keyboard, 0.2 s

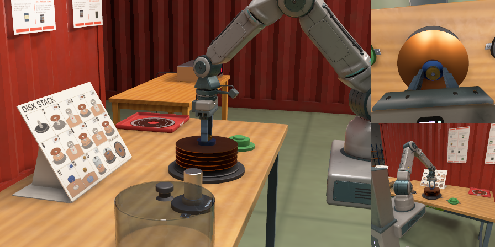R 66 429 1560, 0 100 0, -28 0 -96, 48. Base. Camera 547, 0 24 97, 100 0 0

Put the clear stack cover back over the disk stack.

> w1
